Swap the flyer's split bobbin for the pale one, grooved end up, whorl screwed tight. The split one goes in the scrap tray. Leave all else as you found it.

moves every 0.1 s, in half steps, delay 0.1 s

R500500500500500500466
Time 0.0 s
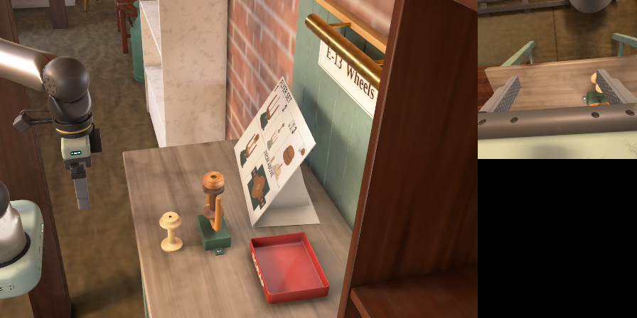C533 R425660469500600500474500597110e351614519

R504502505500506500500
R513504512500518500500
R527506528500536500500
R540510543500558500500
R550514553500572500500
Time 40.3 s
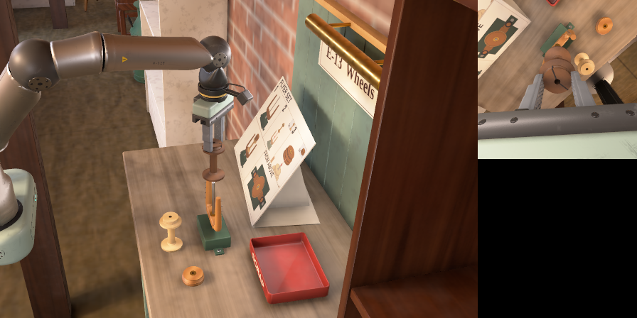C533 R487671532500600500451500413038e402607500

hold
R500498500
hold
hold
R509500494
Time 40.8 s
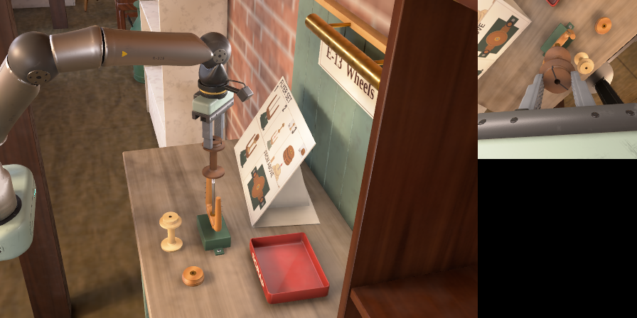C533 R486670532500600500451500413038e402605500

R522502487
R542506477
R561508469
R576510459
R585514454
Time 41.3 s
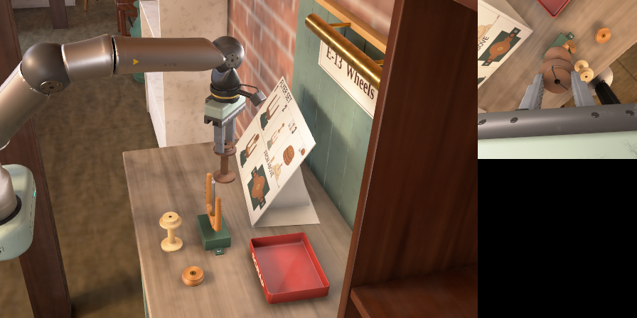C533 R495671527500600500451500413038e409611500

R585526454
R583542457
R569560465
R554578471
R536590479
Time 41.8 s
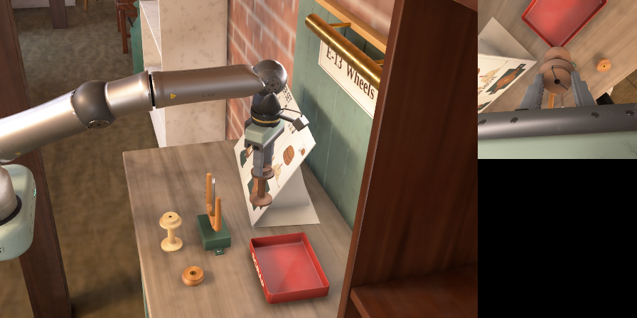C533 R517680516500600501451500413038e428635507

R521596488
R509590494
R503576500
R500552500
R499530502
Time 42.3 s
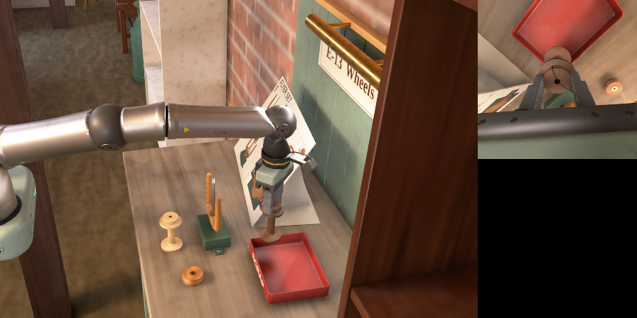C533 R523705512500600500451500413038e433645505

R499514502
hold
hold
hold
R500506500
R500516500
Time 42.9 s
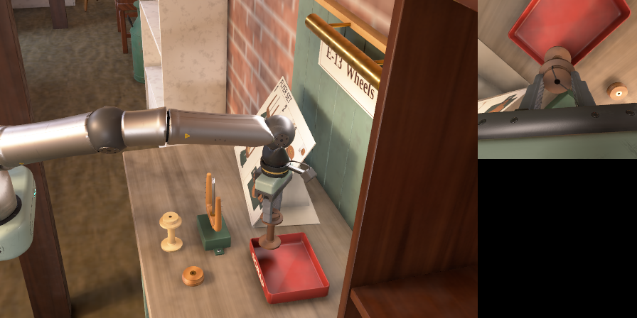C533 R523709513500600500451500413038e433646504

R500532500
R501540498
R501536498
R500526500
R500518500
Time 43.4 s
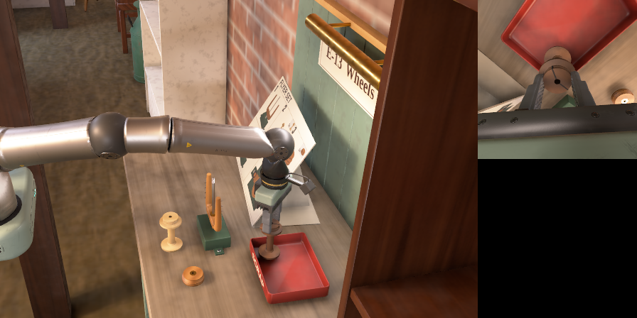C533 R523718513500600500451500413038e433649503

R500512500e500508493
R500506500
hold
hold
R500500500500500500524
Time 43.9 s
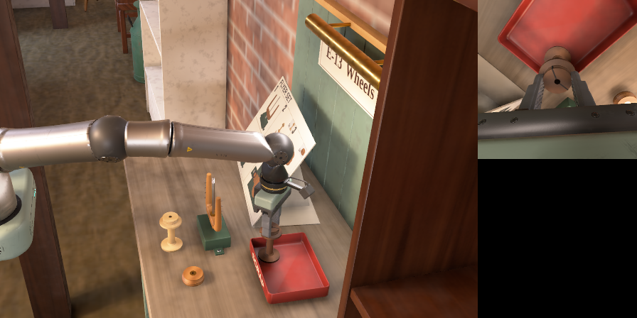C533 R523720513500600500451500413038e434650502

hold
hold
hold
R500498500
R500488500
R499472502
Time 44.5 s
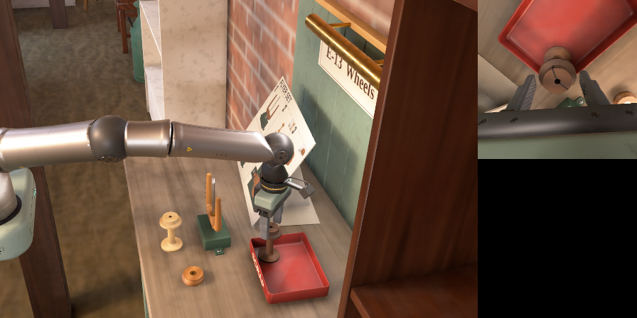C533 R523720512500600500451500413062e434650502

R493448502
R483426502
R462414504
R441416508
R424424511
